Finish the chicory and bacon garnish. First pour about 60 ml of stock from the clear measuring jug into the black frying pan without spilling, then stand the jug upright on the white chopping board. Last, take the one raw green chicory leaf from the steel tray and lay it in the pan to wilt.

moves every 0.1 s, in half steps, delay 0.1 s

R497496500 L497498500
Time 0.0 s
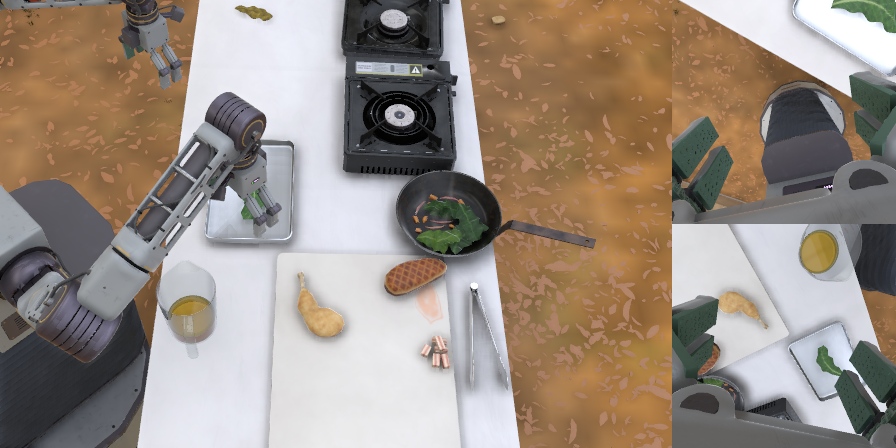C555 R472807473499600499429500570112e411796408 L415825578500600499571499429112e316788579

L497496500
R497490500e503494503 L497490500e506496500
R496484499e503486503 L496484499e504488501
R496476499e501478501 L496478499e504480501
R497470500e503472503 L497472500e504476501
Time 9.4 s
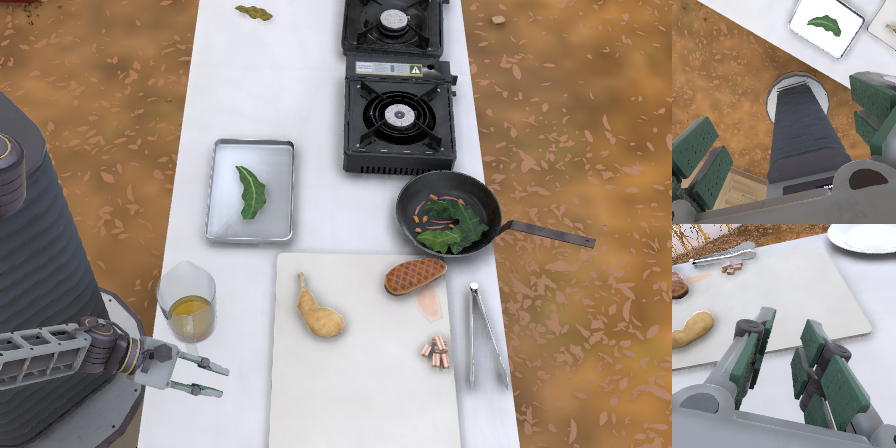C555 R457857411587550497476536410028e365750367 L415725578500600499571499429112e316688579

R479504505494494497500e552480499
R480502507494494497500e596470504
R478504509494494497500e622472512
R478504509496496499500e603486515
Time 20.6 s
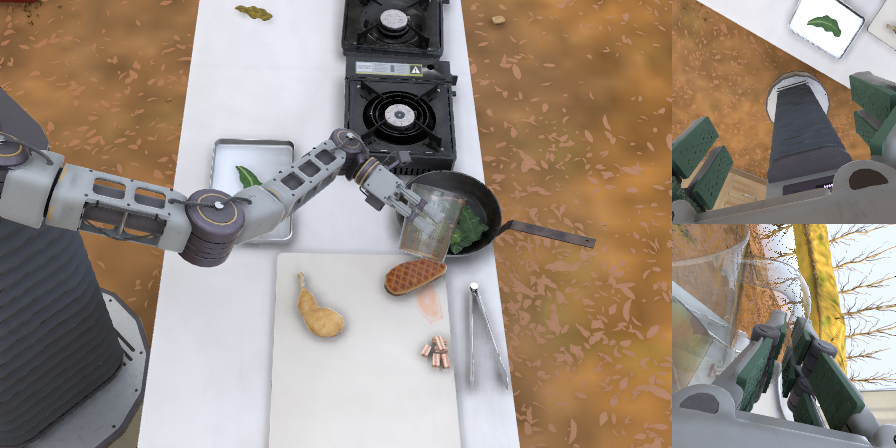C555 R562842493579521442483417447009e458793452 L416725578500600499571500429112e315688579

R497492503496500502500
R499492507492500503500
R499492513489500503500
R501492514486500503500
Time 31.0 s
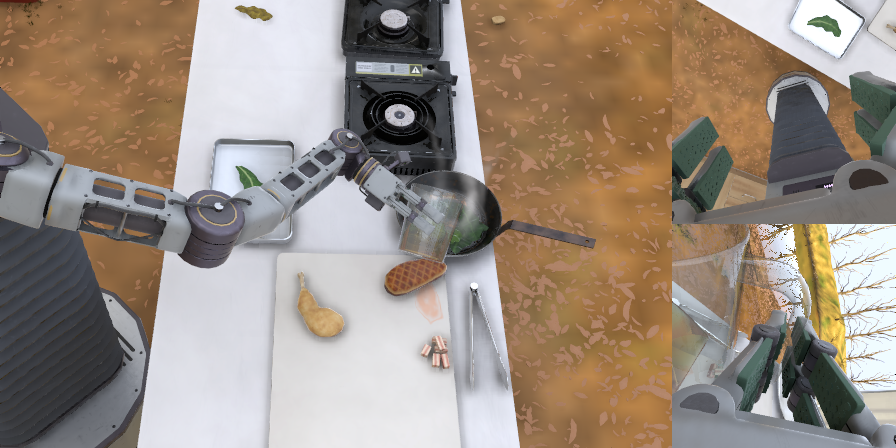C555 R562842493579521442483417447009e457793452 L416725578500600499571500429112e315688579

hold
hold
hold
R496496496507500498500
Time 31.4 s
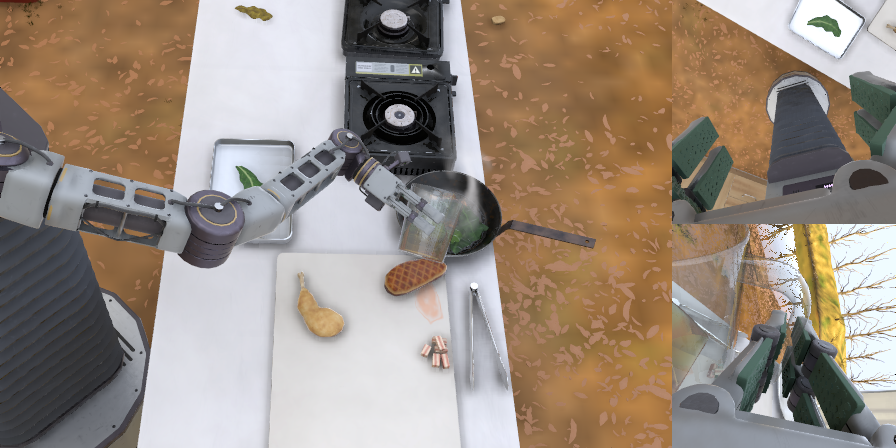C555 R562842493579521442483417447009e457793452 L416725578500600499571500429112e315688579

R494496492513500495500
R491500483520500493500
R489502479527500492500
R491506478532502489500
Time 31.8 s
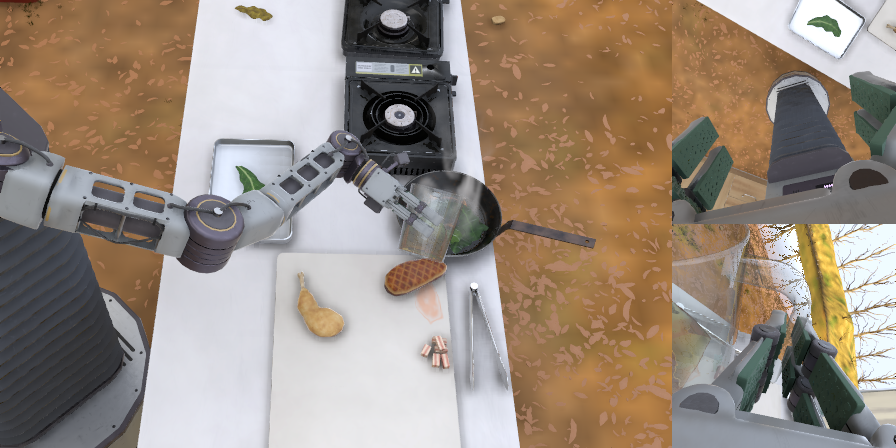C555 R561843491580524444481423440009e457793448 L416725578500600499571500429112e315688579

R489510476535502489500e497496468
R482512470536504487500e495494461
R474512460533508487500
R467514453532510486500
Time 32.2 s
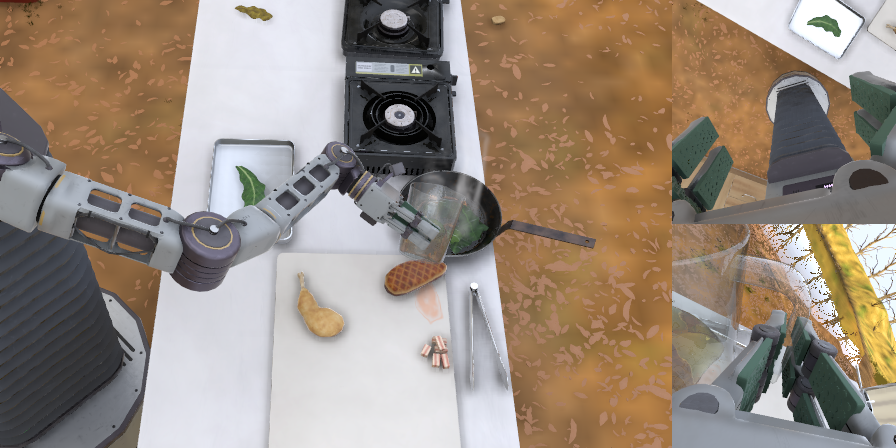C555 R559846485581530450474442423009e456792438 L416725578500600499571500429112e315688579

R462514449532512486500
R461514445533514487500
R458514442535516486500
R453514436532518486500
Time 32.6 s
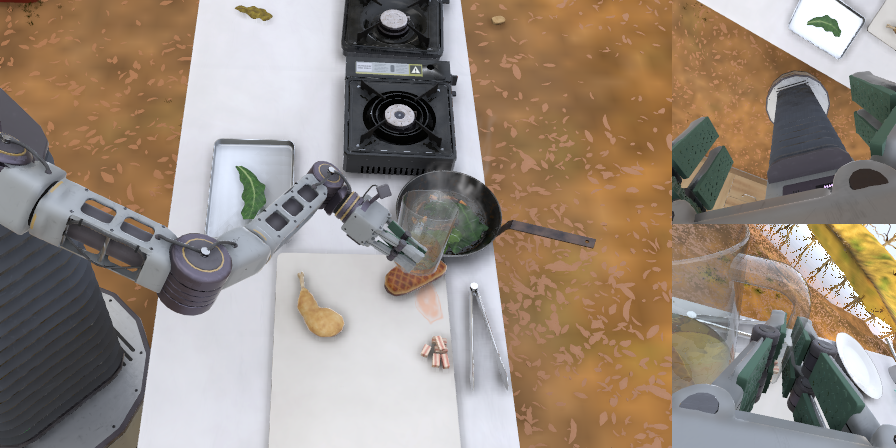C555 R552850475580534451463465414009e454790426 L416725578500600499571499429112e315688579

R449516429529520486500
R444516419525522485500
R439518412521522486500
R436520409518522489500
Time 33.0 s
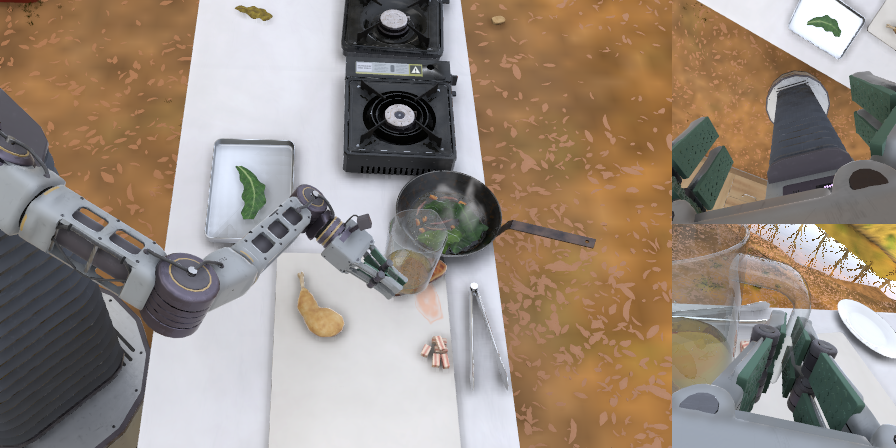C555 R541854460577536448448489415009e450786414 L416725578500600499571499429112e315688579

R438520411514524491500
R439528412510524492500
R441538416507522495500
R449554426506520497500
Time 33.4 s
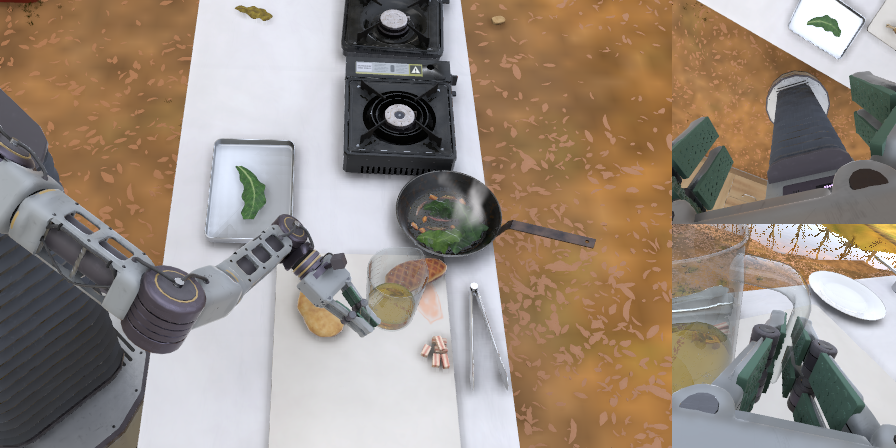C555 R528860441571537440435501424009e446780405 L415725578500600499571499429112e315688579

R456564441503516497500
R471562463501510499500
R484550482
R493534493501502499500
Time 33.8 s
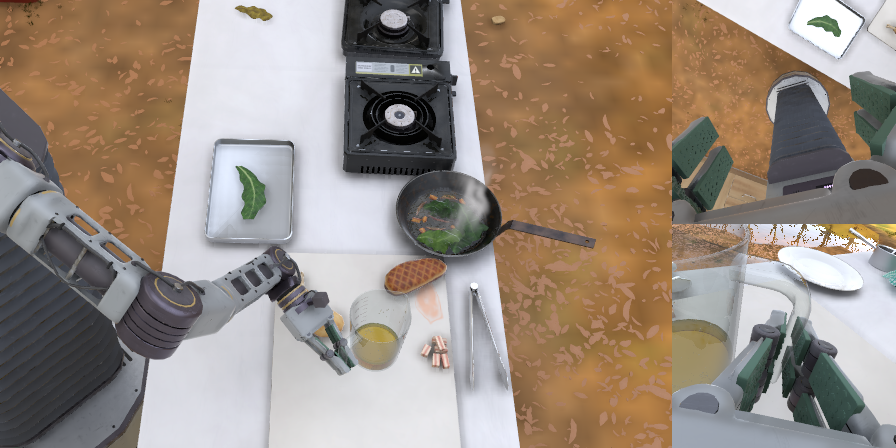C555 R520874428564537432427503432009e444783404 L416725578500600499571500429112e315688579

R496520499
Re506506511
R496498502
hold
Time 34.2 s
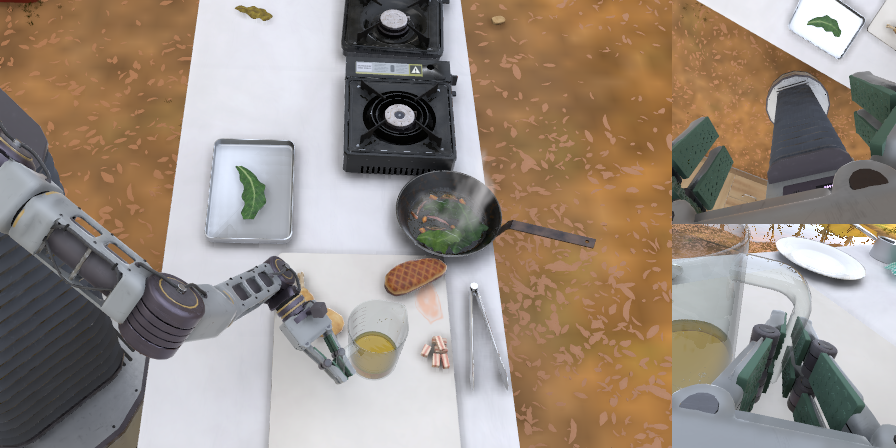C555 R519880427563537432426504433009e445786406 L415725578500600499571500429112e315688579

hold
hold
R497496500
hold
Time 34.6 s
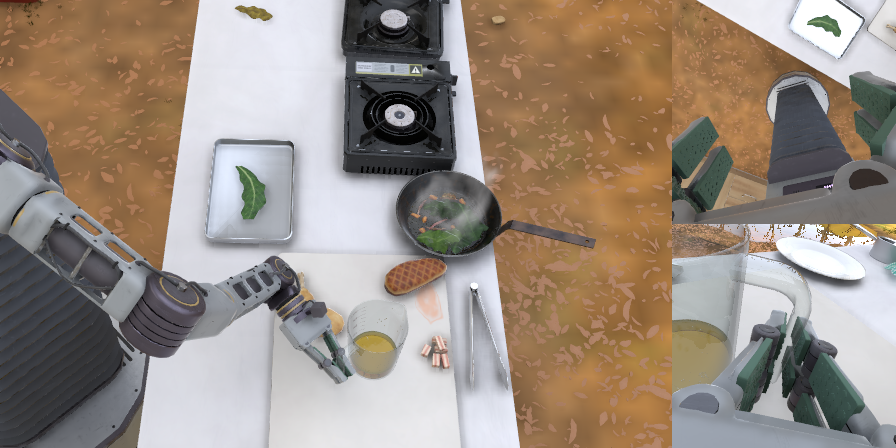C555 R519880427563537432426503433009e445786406 L415725578500600499571500429112e315688579

hold
hold
hold
hold
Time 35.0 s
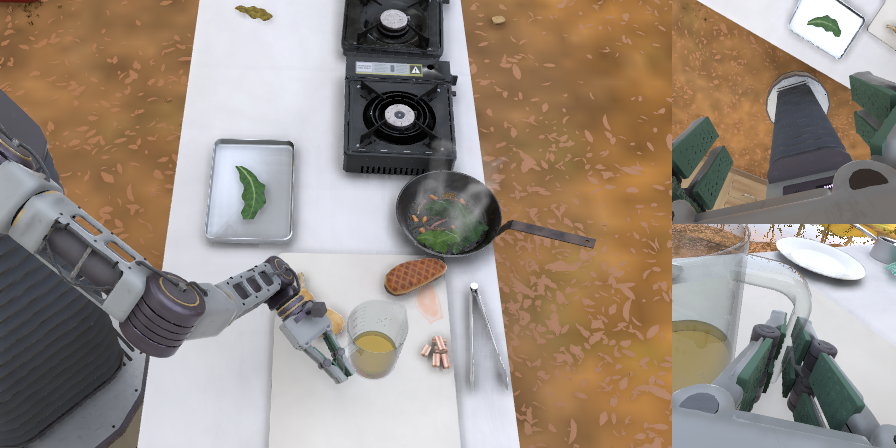C555 R519880427563537432426503433009e445786406 L415725578500600499571500429112e315688579

hold
hold
hold
hold
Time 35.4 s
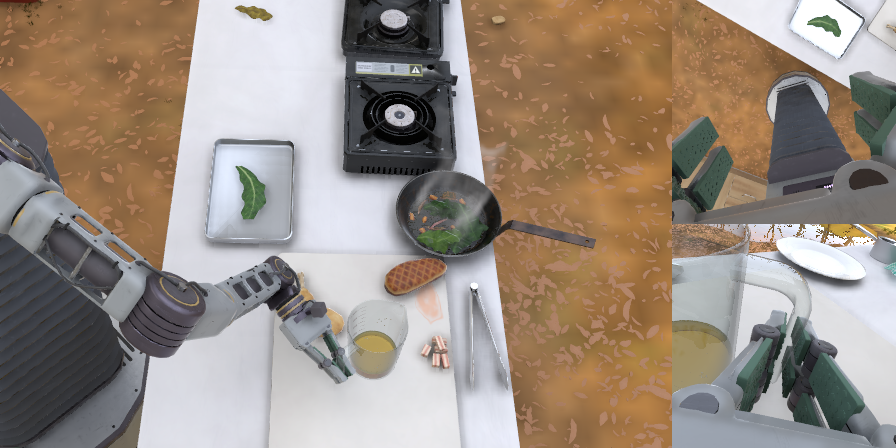C555 R519880427563537432426503433009e445786406 L415725578500600499571500429112e315688579

hold
hold
hold
hold
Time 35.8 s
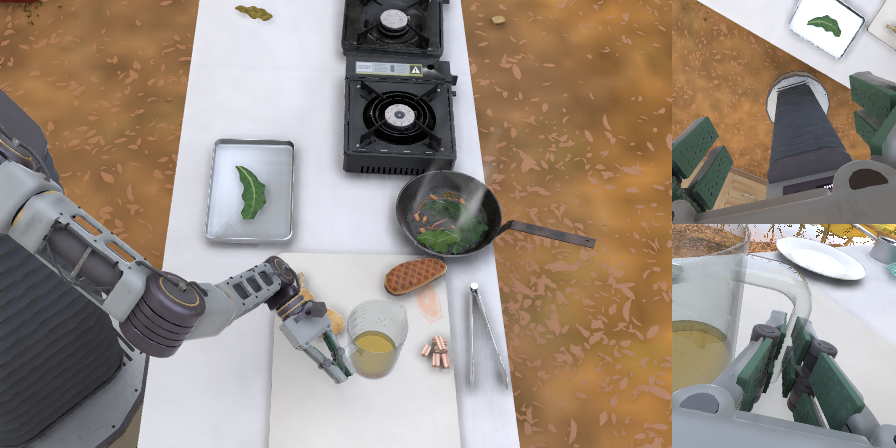C555 R519880427563537432426503433009e445786406 L415725578500600499571500429112e315688579

hold
hold
hold
hold
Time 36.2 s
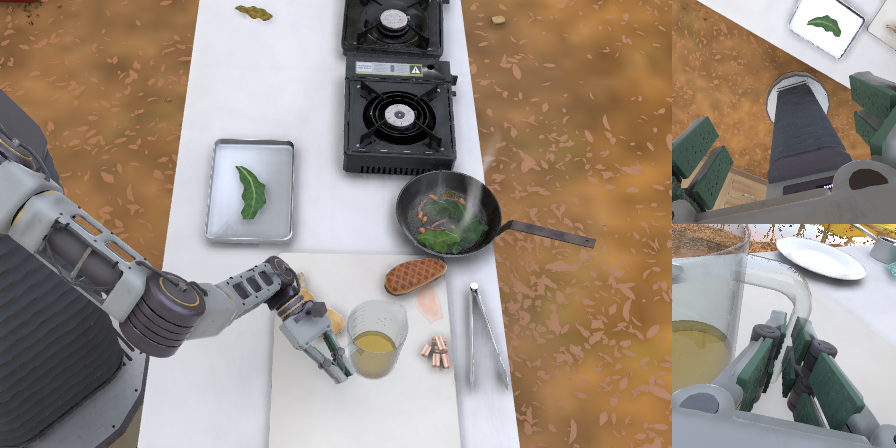C555 R519880427563537432426503433009e445786406 L415725578500600499571500429112e315688579

hold
hold
hold
hold
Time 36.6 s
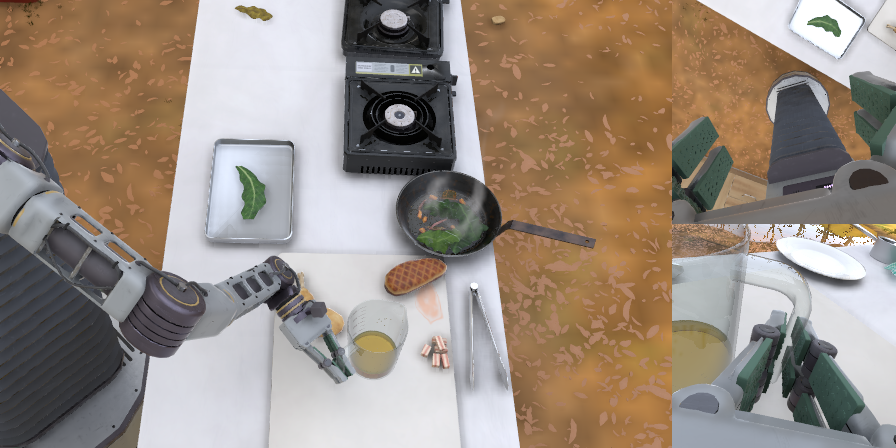C555 R519880427563537432426503433009e445786406 L415725578500600499571500429112e315688579

hold
hold
hold
hold
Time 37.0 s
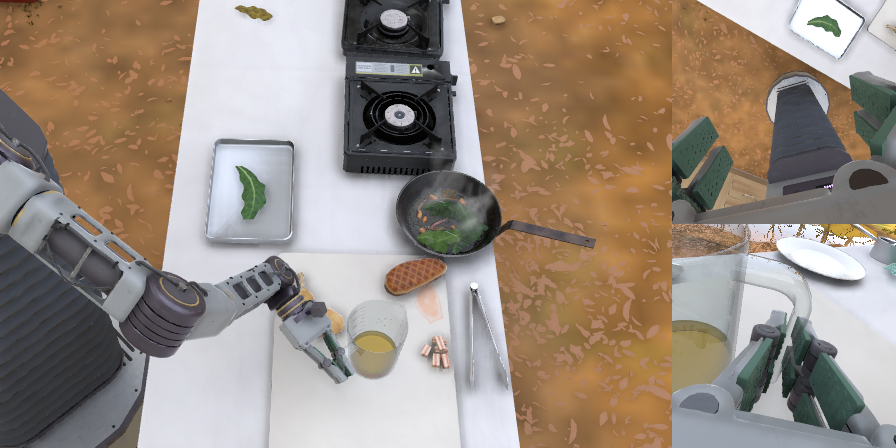C555 R519880427563537432426503433009e445786406 L415725578500600499571500429112e315688579

hold
hold
hold
hold
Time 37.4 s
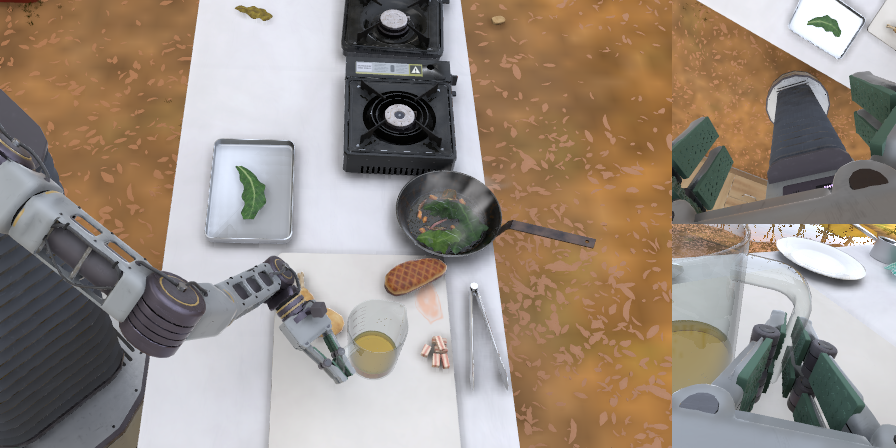C555 R519880427563537432426503433009e445786406 L415725578500600499571500429112e315688579

hold
hold
hold
hold
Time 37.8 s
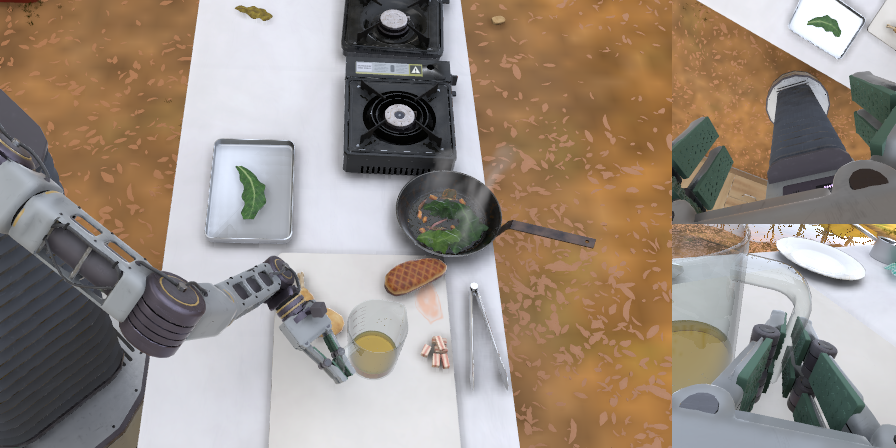C555 R519880427563537432426503433009e445786406 L415725578500600499571500429112e315688579

hold
hold
hold
hold
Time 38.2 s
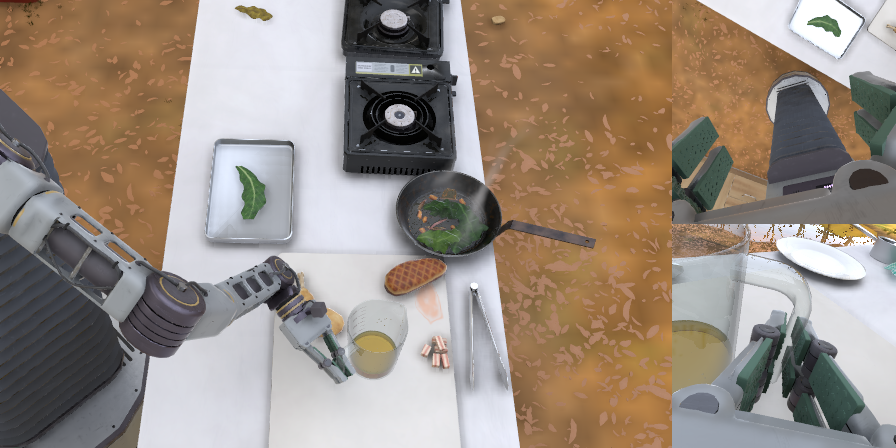C555 R519880427563537432426503433009e445786406 L415725578500600499571500429112e315688579

hold
hold
hold
hold
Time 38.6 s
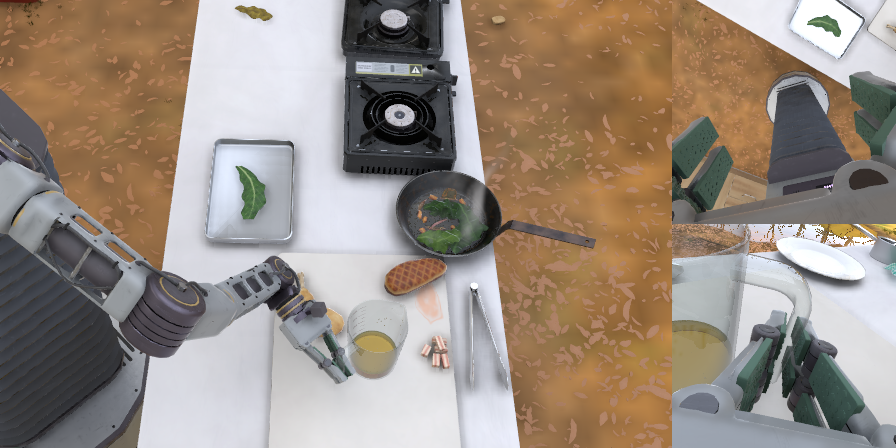C555 R519880427563537432426503433009e445786406 L415725578500600499571500429112e315688579

hold
hold
hold
hold
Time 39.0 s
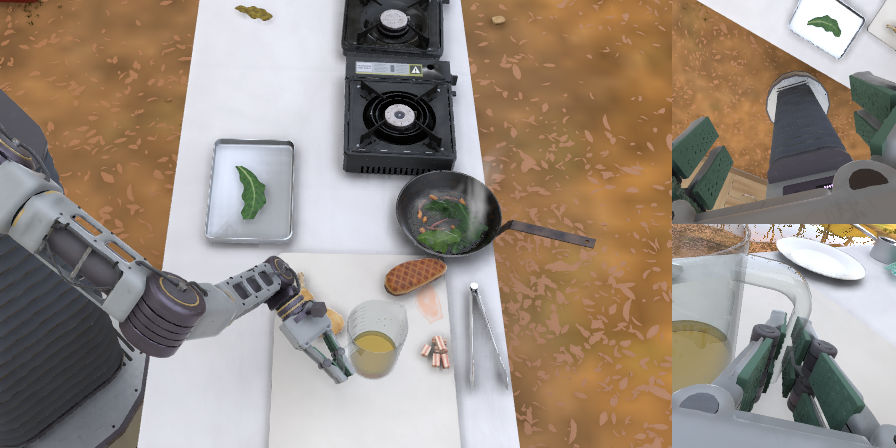C555 R519880427563537432426503433009e445786406 L415725578500600499571500429112e315688579

hold
hold
hold
hold
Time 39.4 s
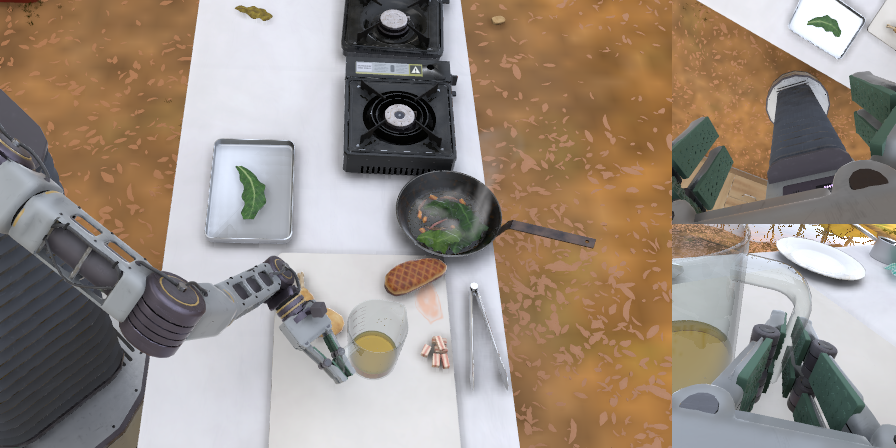C555 R519880427563537432426503433009e445786406 L415725578500600499571500429112e315688579

hold
hold
hold
hold
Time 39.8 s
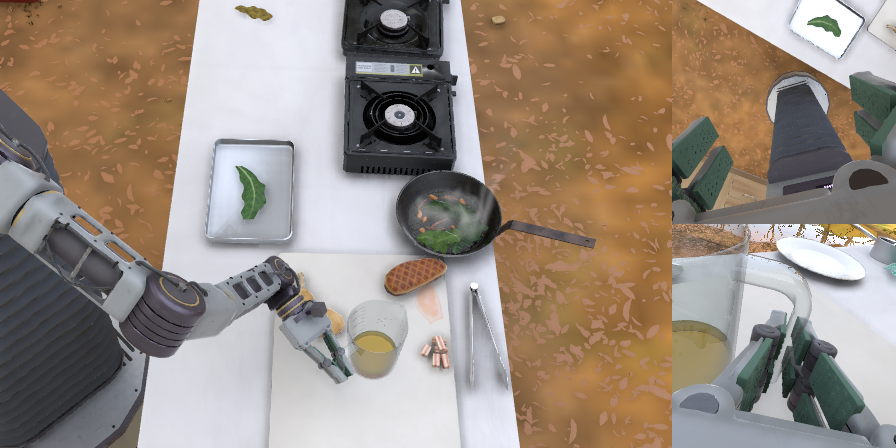C555 R519880427563537432426503433009e445786406 L415725578500600499571500429112e315688579

hold
hold
hold
R497496500501500501521
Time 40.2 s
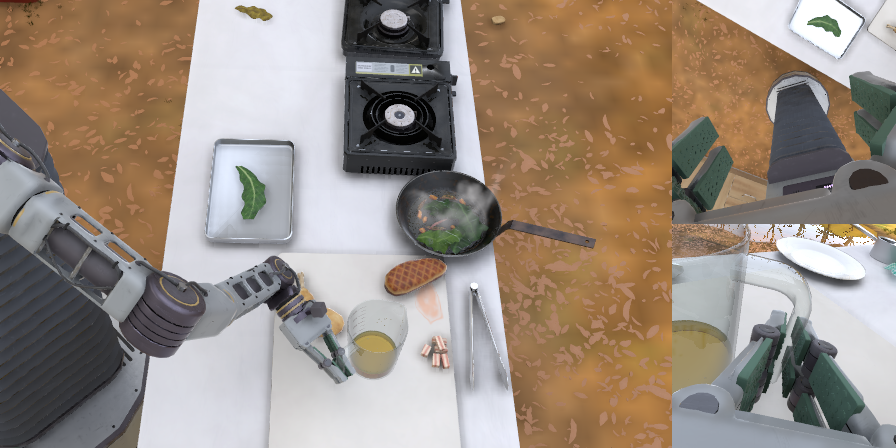C555 R519880427563537432426503433009e445786406 L415725578500600499571500429112e315688579

R499498499
R499498499500500500500
hold
hold
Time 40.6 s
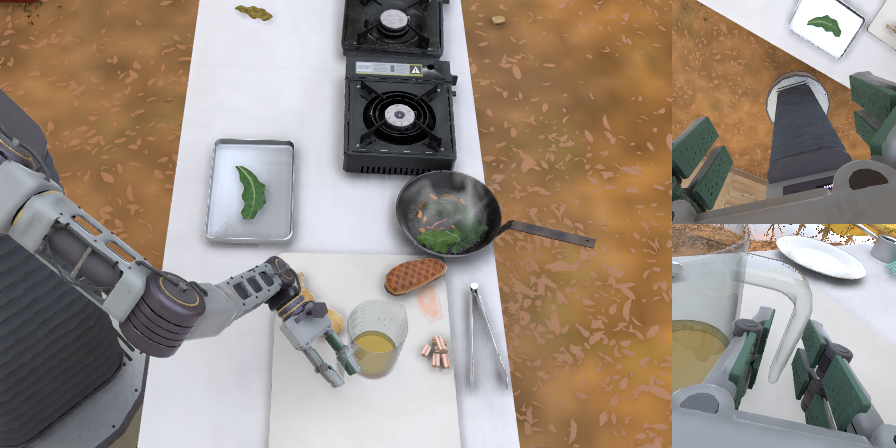C555 R519880427563538432426503433030e445786406 L416725578500600499571500429112e315688579

R492492506
R482486516
R467478533
R451468547
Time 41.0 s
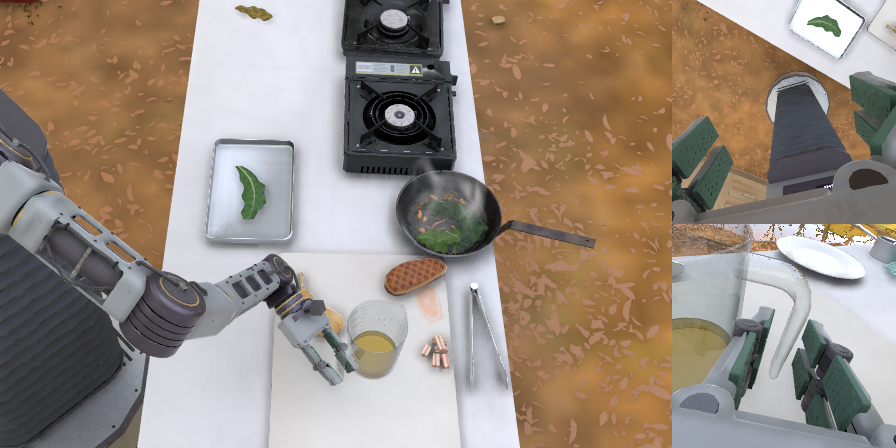C555 R518879428563538432426503433030e445785406 L416725578500600499571500429112e315688579

R441462565
R437462575501502501500
R444468585509506505500
R457476594516510509500
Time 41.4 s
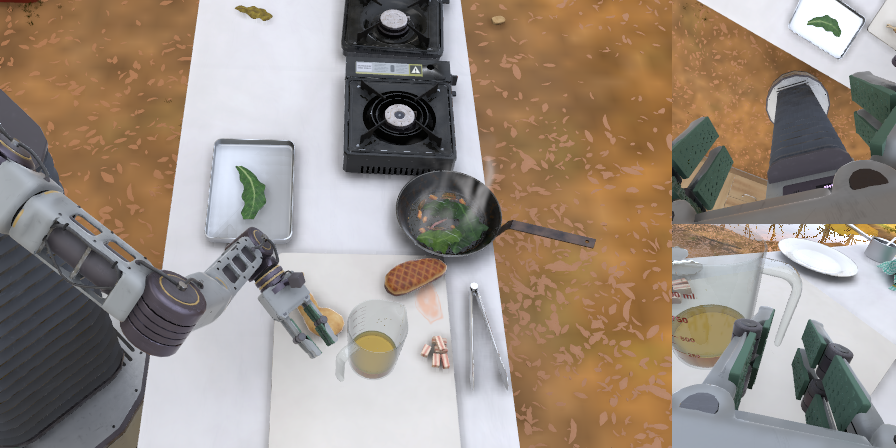C555 R506872441563538432426503433030e446785407 L415725578500600499571500429112e315688579

R466482602520514510500
R468484606522514512500
R469482605522514512500
R469482605523514510500
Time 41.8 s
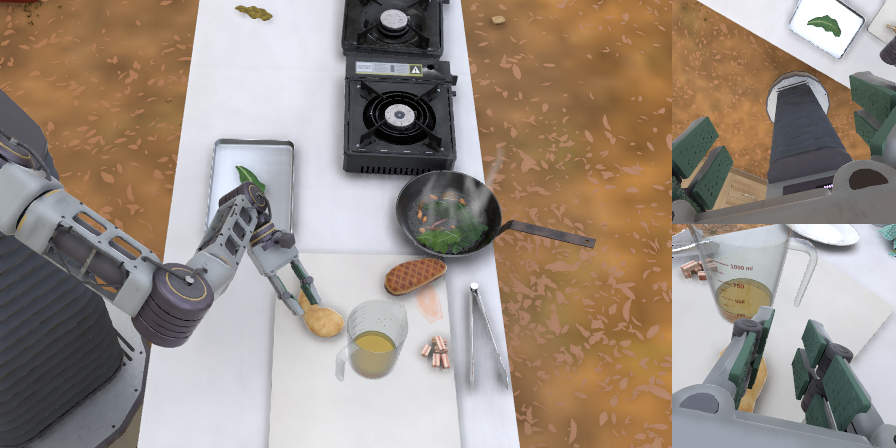C555 R499869463554552434420506440030e448791414 L416725578500600499571500429112e316688579

R471484603523512510500
R468484603522512512500e513528563
R468484603522514512500
R469482605523514510500
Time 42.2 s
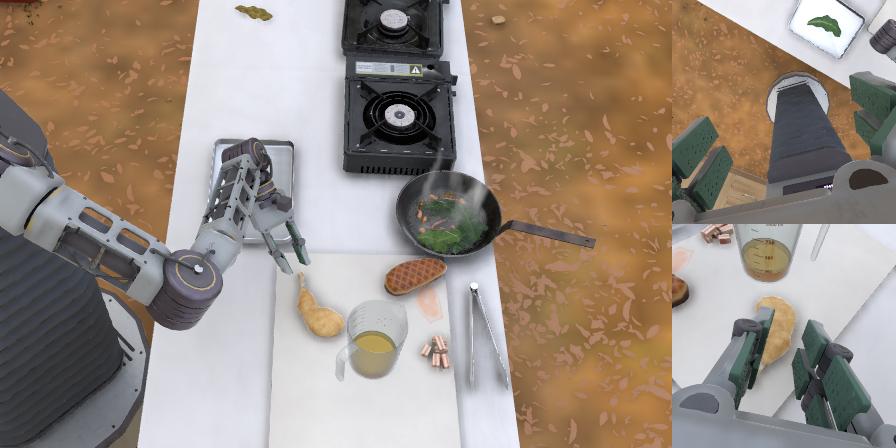C555 R492866485542567439414508450030e450798426 L415725578500600500571500429112e315688579

R469484602525512512500
R469484602525512512500
R469482602522512512500
R468484603522512512500e509500573
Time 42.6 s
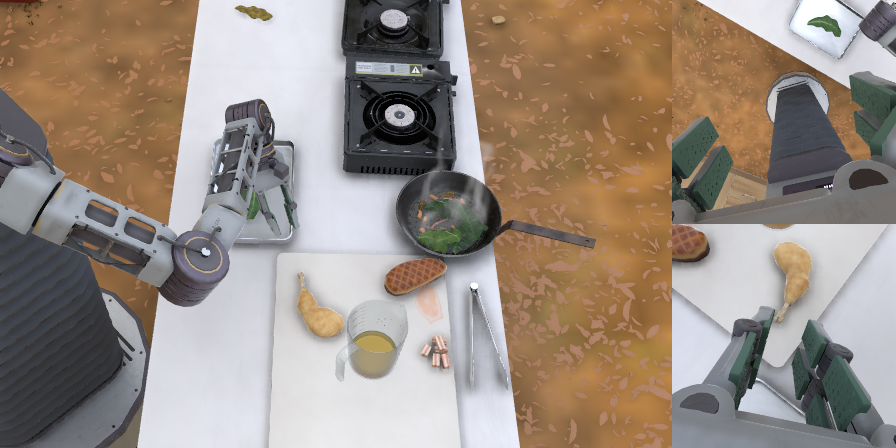C555 R486863508530580448409509461030e451804440 L416725578500600499571500429112e315688579

R469484605523512510500e519474571
R471482603523514510500e517470570
R468482603525514512500e506486571
R468482603525512512500
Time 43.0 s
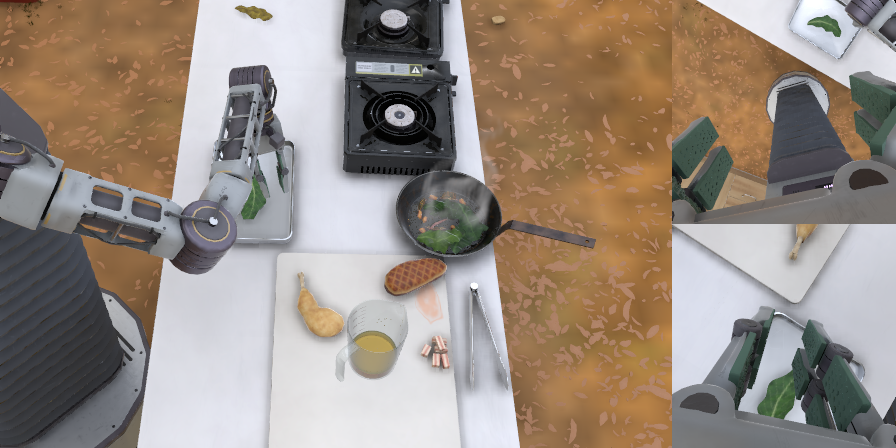C555 R480860531518590460405506471030e454802455 L415725578500600500571500429112e315688579

R469482599523512510500
R473484592520512510500
R476488573517508508500
R484490550513506504500
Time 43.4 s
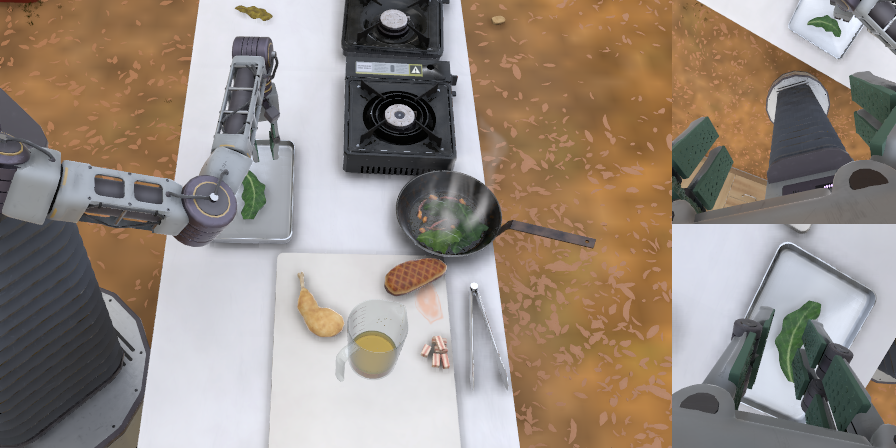C555 R474857553507596474402501481030e452803469 L415725578500600500571500429112e315688579

R490492526509502502500
hold
R497498500
hold
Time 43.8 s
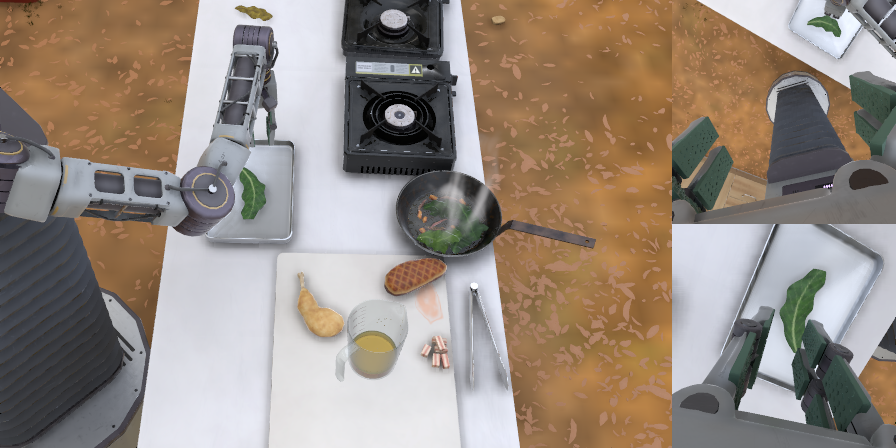C555 R472856560503598480401500483030e451803473 L415725578500600499571500429112e315688578

hold
hold
hold
R497502500 L496502499
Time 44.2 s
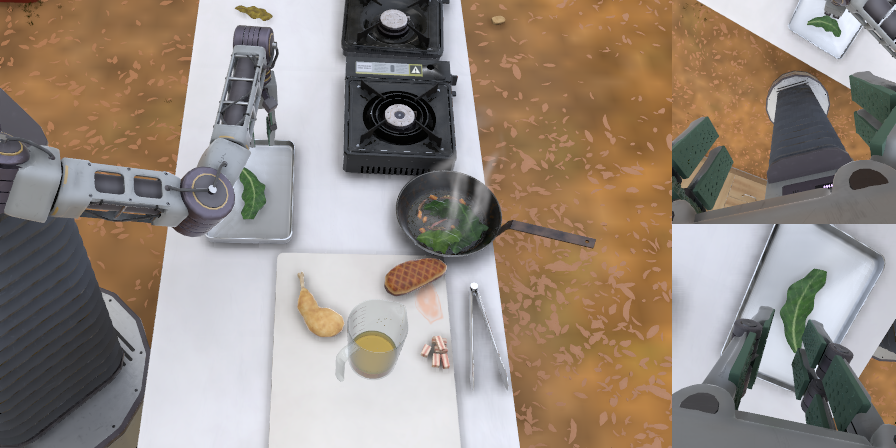C555 R472856560504598480401500483030e451803473 L415725578500600499571500429112e315688579

R497514500e500514508 L496516499e507522501
R496530499e500532508 L496532499e507540501
R497544497e499546507 L494546500e509552502
R499548499e496546507 L496548502e507550504
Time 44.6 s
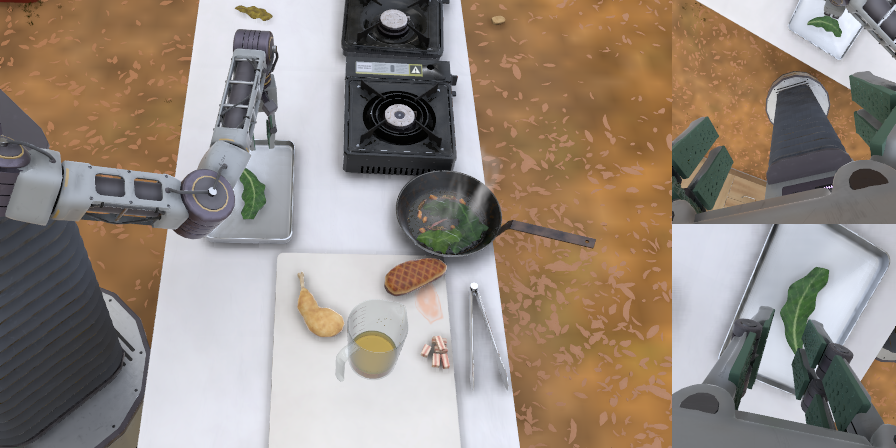C555 R472861560504598480401500483030e451807473 L415730578500600499571499429112e315691579

R497542500e498542509 L496544502e507546504
R497536500e499540507 L496536499e509544502
R497534500e499538507 L494536497e509544502
R496534499e499538507 L496536499e509544502
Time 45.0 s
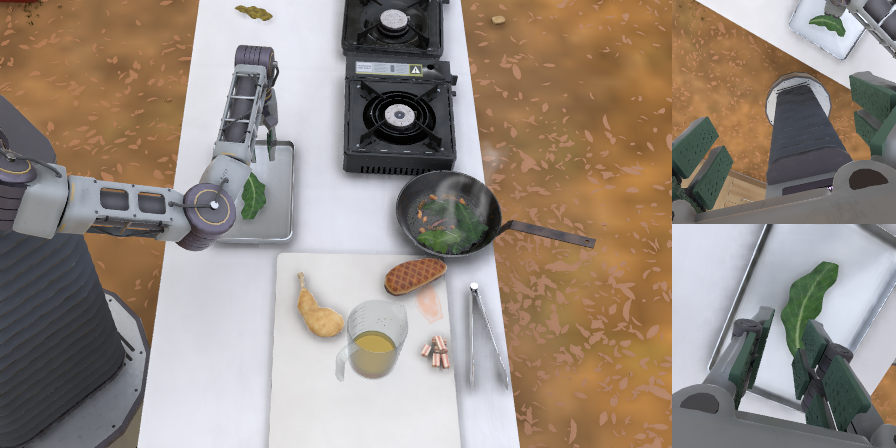C555 R472871560504598480401500483030e451816473 L416740578500600499571499429112e315700579

R497532500e499538507 L494534500e509544502
R499534499e499538507 L496534502e507544501
R499532499e499538507 L497534500e508544500
R497522500e500536508 L496524499e511544497
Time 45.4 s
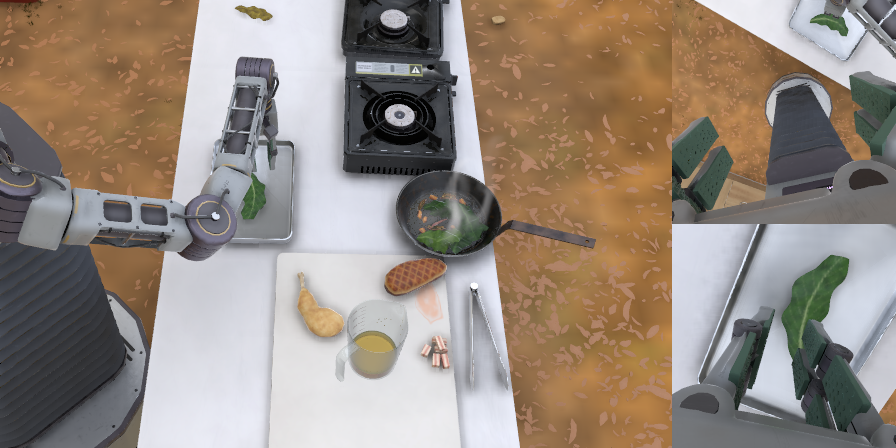C555 R472879560504598480401500483030e451825473 L415748578500600499571499429112e315709579

R497508500
L496498499
hold
hold
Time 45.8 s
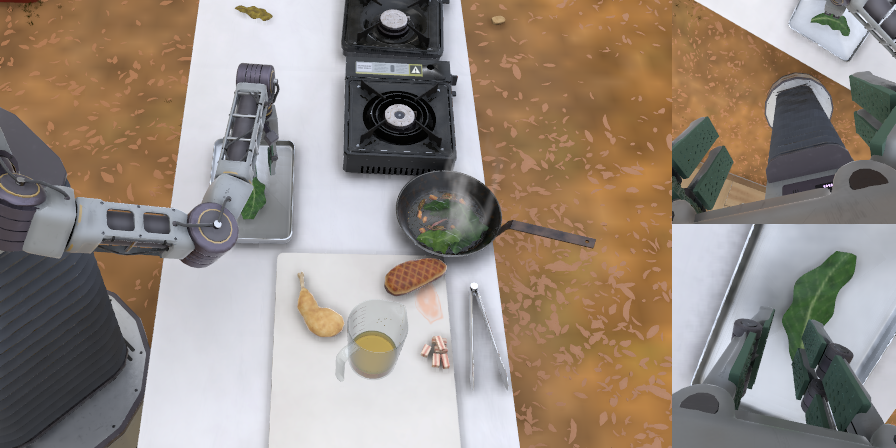C555 R473883560504598480401500483030e451829473 L416751578500600499571500429112e315714578

hold
R497498500
hold
hold
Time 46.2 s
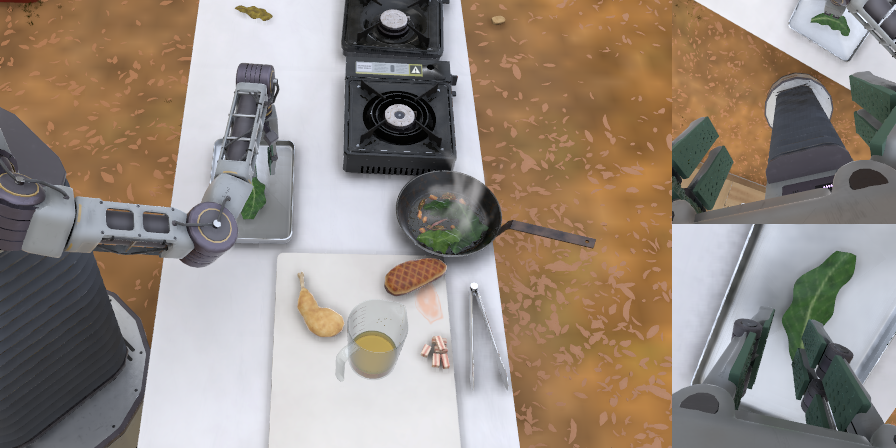C555 R472883560504598480401500483030e451829473 L415752578500600499571500429112e316714578

hold
hold
hold
hold
